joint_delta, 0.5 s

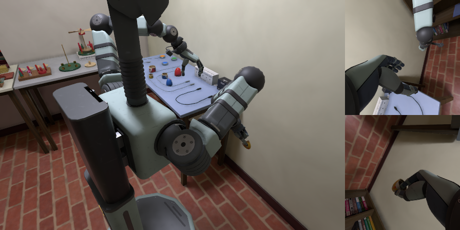R joints 116 0 39 102 63 11 -44, 502 -173 757, 2 -77 -64, 80 40 -46, 0, tips 13 33 104, 14 45 106, 5 38 53, -8 36 47. L joints 168 40 41 119 33 -32 -45, 421 128 1046, 0 -1 -100, -71 71 0, 63, tips 13 -1 104, 18 -77 105, 3 -76 105, -10 -77 102. Torso joints 604. Base. Camera -178 -456 1416, 51 63 -59, 76 -65 -3

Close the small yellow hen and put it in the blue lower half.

R515566546377481270436501t501508497i501492496m500500500r500500500 L500500500500500500500491t500497500i500502500m500501500r500502500 B500500500
